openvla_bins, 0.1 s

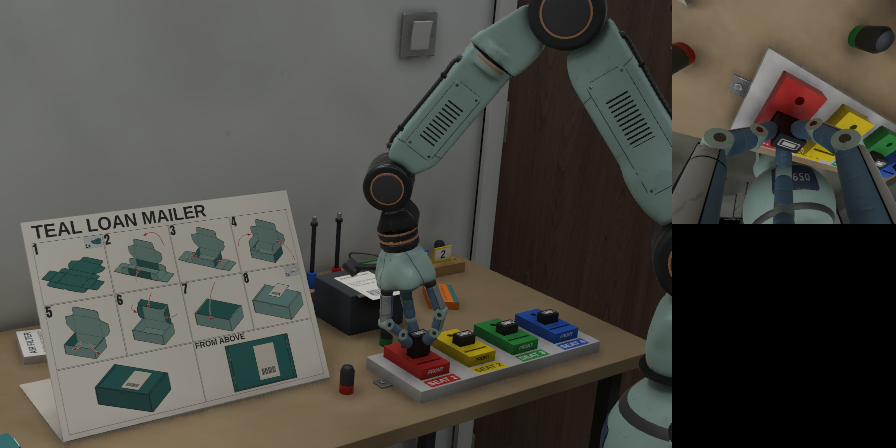R 123 172 1579, 18 93 31, 81 -32 49, 19, tips 0 -16 146, 15 9 146, -17 9 146. Base. Camera 702, 5 -95 -30

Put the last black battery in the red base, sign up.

128 130 129 128 128 128 7 128 128 128 128 128 128 128 128 128 128 128 128
